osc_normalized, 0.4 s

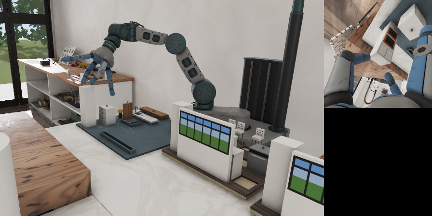R 668 -326 203, 64 10 -76, 0 99 14, 61, tips 0 -40 158, 124 0 138, 0 40 158, -124 0 138. Base. Camera 1131 688 404, -63 -73 -28, -76 65 3

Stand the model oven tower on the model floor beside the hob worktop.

[0.013, -0.026, -0.026, 0.004, -0.012, -0.002, 0.24, 0.000, 0.000, 0.000, 0.000, 0.000, 0.000, 0.000, 0.000, 0.000, 0.000, 0.000, 0.000, 0.000, 0.000, 0.000]
